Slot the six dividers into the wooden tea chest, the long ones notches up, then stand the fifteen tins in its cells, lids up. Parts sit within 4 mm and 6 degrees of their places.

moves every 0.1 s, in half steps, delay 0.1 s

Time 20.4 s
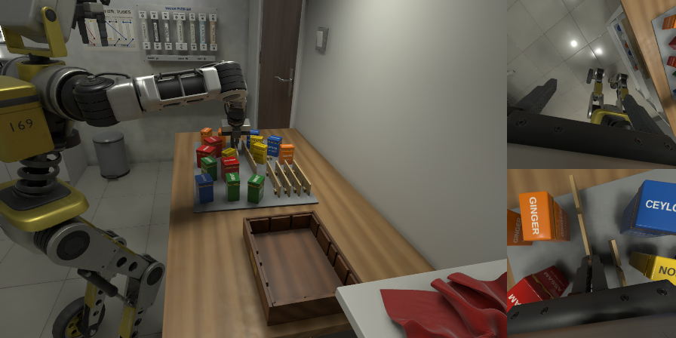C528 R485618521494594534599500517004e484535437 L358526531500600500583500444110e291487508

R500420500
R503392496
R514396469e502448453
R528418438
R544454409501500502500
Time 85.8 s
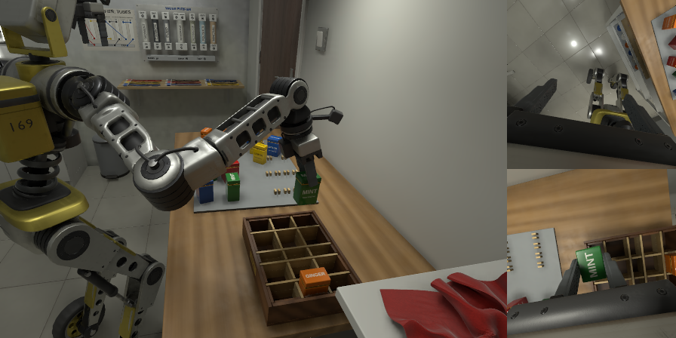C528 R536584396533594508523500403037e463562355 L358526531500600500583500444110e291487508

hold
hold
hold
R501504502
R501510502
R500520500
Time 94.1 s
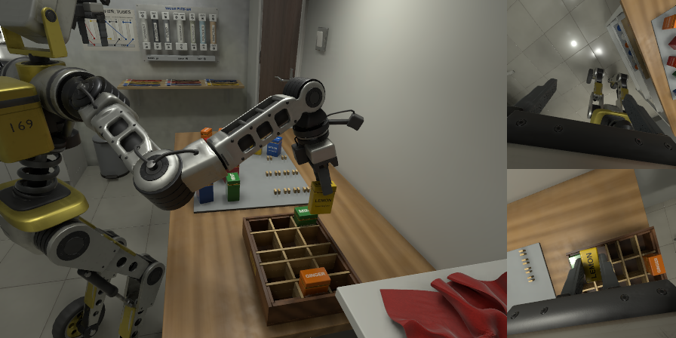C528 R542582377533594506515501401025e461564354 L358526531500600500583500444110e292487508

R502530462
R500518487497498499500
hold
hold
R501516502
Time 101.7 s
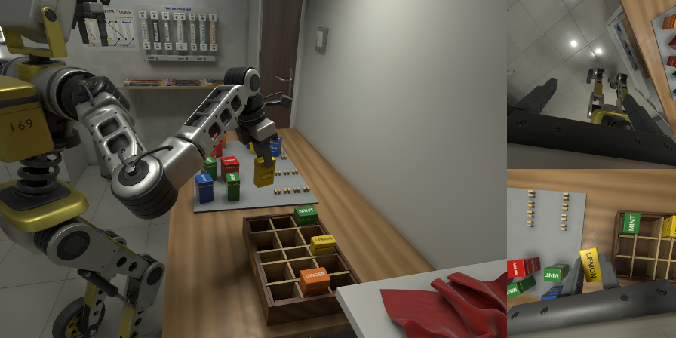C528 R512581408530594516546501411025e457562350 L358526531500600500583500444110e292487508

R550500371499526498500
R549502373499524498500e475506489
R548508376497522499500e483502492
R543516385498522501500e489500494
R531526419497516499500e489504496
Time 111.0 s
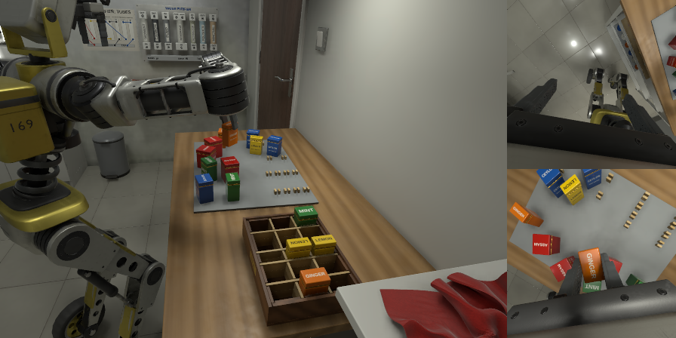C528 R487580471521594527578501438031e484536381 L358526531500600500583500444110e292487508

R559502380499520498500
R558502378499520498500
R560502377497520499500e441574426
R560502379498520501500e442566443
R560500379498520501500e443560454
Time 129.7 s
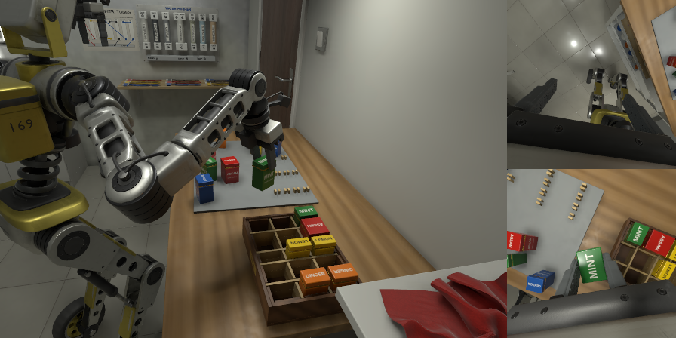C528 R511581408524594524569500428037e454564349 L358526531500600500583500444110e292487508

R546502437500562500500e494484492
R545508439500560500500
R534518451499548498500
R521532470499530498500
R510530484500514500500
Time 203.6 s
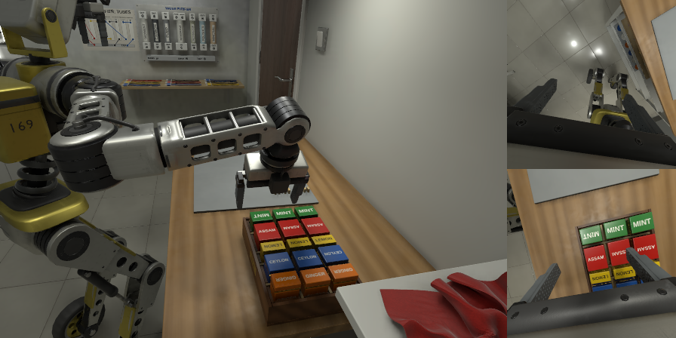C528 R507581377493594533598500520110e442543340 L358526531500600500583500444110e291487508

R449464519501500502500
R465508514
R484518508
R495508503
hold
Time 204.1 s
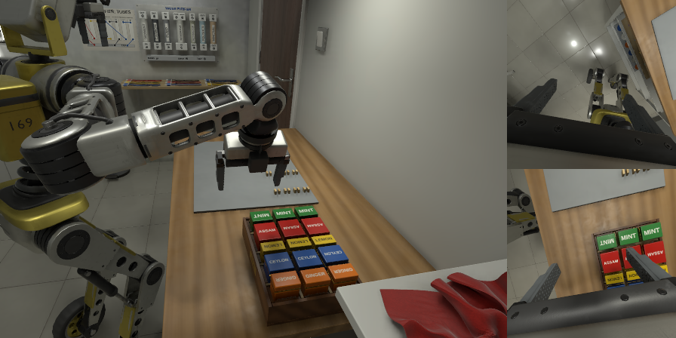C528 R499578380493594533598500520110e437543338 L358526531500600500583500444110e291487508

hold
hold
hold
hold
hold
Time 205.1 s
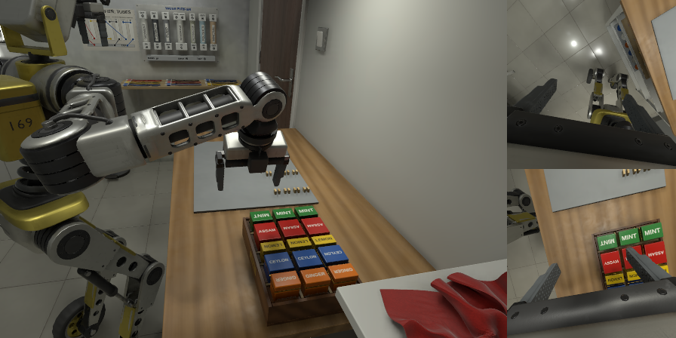C528 R499578380493594533598500520110e437543338 L358526531500600500583500444110e291487508

done
